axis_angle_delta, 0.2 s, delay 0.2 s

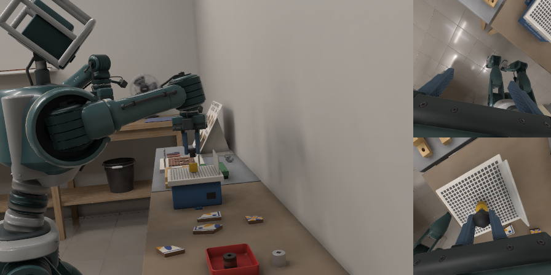R 477 83 175, 0 1 -100, 82 -57 0, 28. L 252 308 285, 0 0 -100, 0 -100 0, 110. Base. Camera -93 -1206 422, 43 89 -14, 89 -45 -8

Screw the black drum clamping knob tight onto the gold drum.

right position: -0.1 -0.1 -0.8; rotation: 0.00 0.00 1.00 4.5; gripper: 0.0
left position: 0.0 0.0 0.0
base: 0.0 0.0 0.0
